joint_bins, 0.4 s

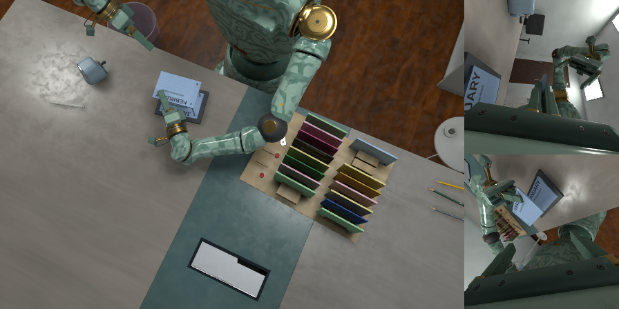R joints 86 65 -48 122 -89 103 -138, 415 -189 985, -12 62 -77, -28 -77 -57, 110. L joints 85 14 -92 62 -32 86 -48, 500 -80 876, -51 -86 6, -6 10 99, 4. Torso joints 184. Base. Camera 765 429 1991, -20 -17 -96, -59 81 -2

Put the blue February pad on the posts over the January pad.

128 128 128 128 128 128 128 255 124 125 127 121 125 133 122 0 128 128 128 128
